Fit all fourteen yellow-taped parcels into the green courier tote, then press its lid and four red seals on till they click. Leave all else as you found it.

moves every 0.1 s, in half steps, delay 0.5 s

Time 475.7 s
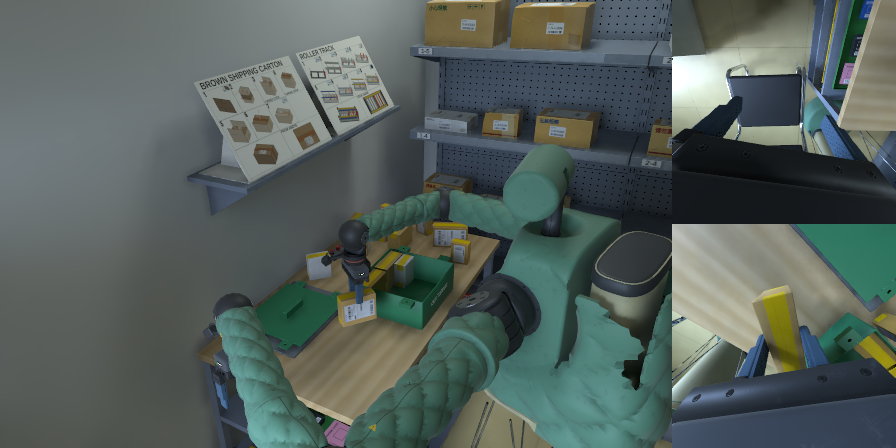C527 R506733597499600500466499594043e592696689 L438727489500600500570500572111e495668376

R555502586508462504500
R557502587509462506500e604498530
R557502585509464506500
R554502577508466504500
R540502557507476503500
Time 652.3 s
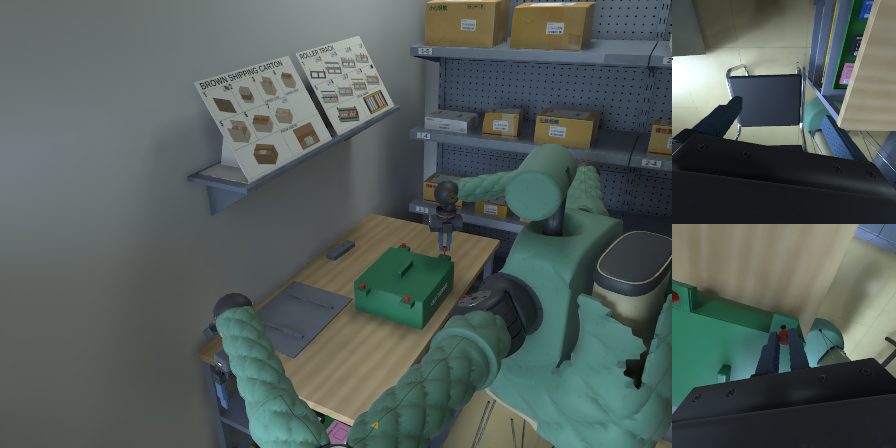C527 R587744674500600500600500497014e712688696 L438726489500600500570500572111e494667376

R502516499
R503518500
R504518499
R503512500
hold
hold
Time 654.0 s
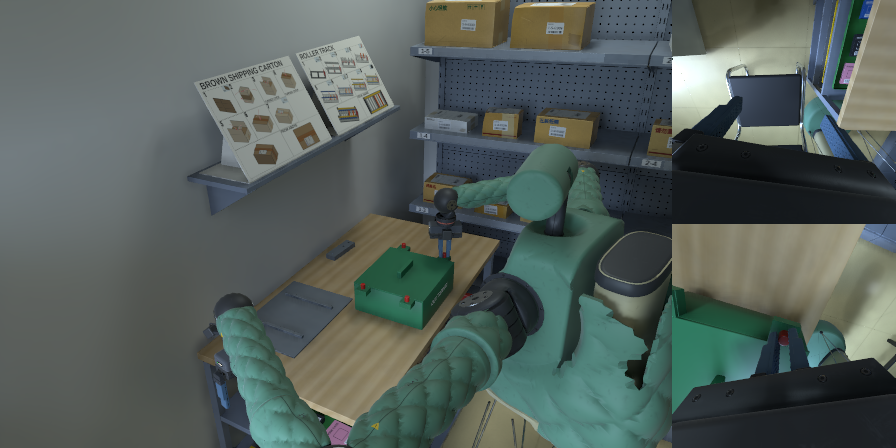C527 R587750675500600501600500497014e711690696 L439726489500600500570500572111e494668376

hold
R500500500
R500496500
R500494500
hold
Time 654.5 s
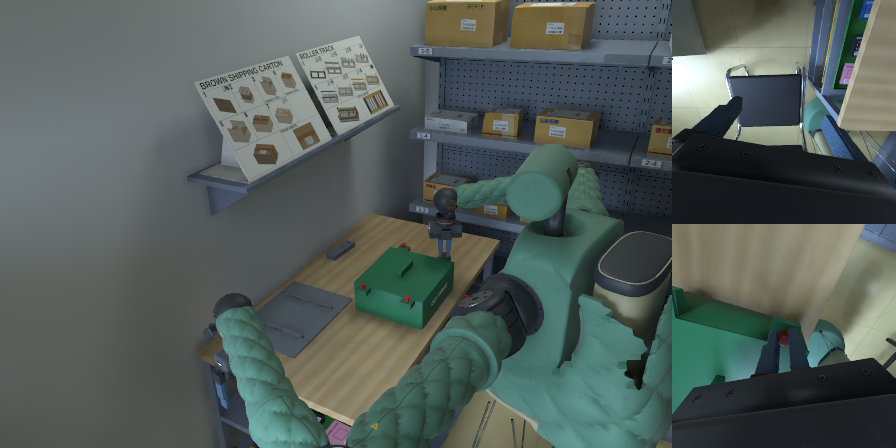C527 R587750675500600500600500497014e711690696 L438726489500600500570500572111e494668376

hold
hold
hold
R500494500500500500520
hold
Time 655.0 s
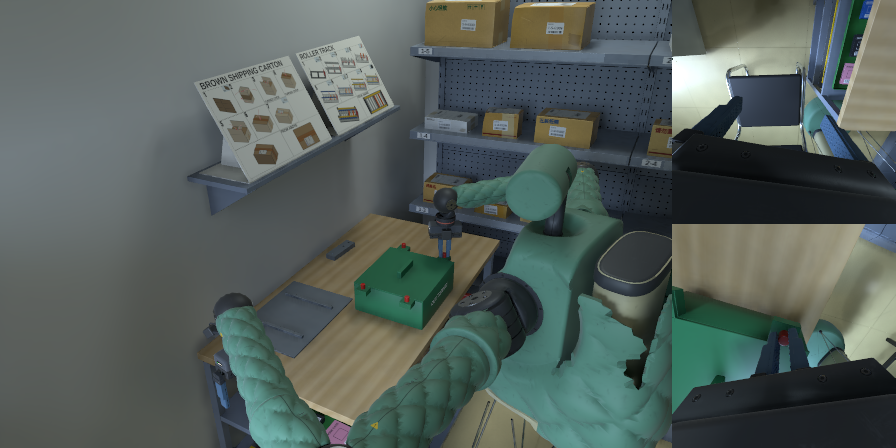C527 R587750675500600500600500497014e711690696 L438726489500600500570500572111e494668376

hold
hold
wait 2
R503490500e495490503
R503474500
R504446502500500500503
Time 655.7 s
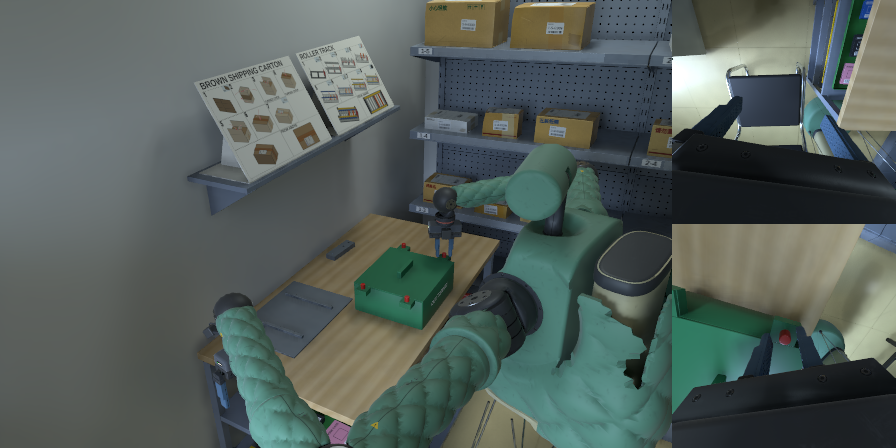C527 R587750675500600500600500497034e711690696 L438726489500600500570500572111e494667376

R503418505
R506400523500500500516
R509400545
R512408565500500500514
R512418572
R510434566500500500506e500482500
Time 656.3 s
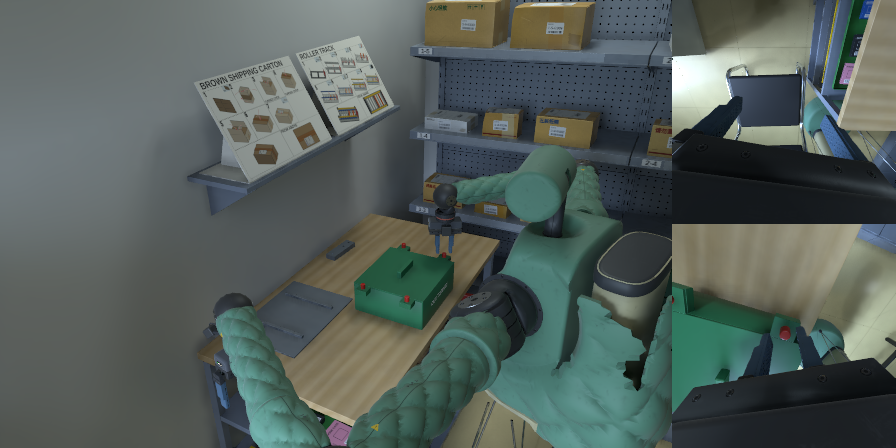C527 R587745675500600500600500497034e711688696 L438726489500600500570500572111e494668376

R507450549e498482501
R507470527
R505486511
hold
hold
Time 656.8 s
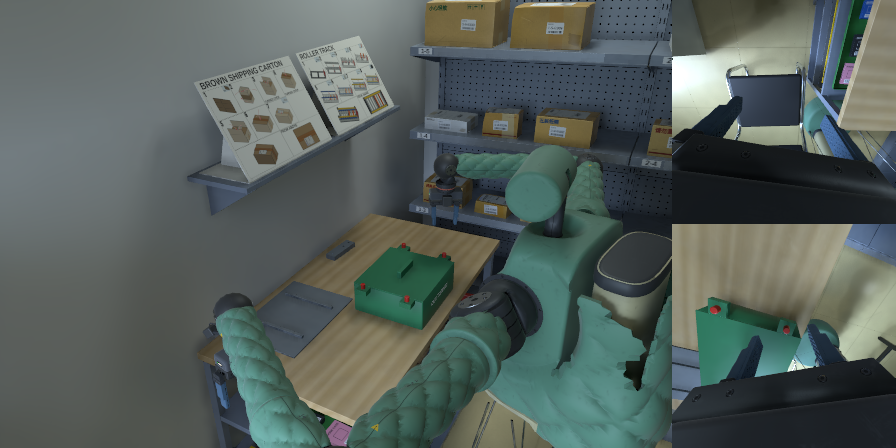C527 R589719689500600500600500497070e714681695 L438726489500600500570500572111e494668376

hold
hold
hold
hold
hold
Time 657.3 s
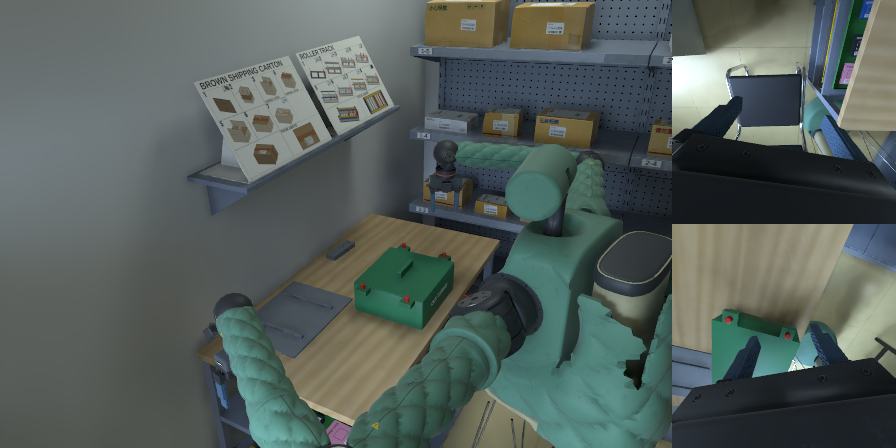C527 R589714694500600500600500497070e714680695 L438726489500600500570500572111e494668376

hold
hold
hold
hold
hold
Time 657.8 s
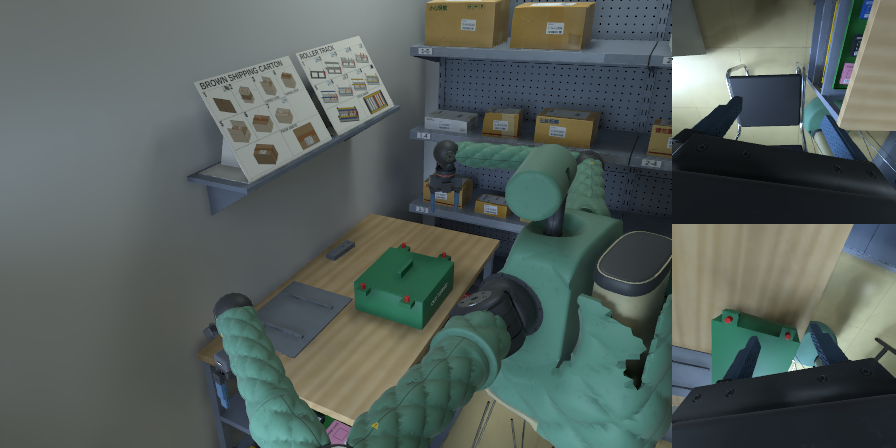C527 R589714694500600500600500497070e714680695 L438726489500600500570500572111e494668376

hold
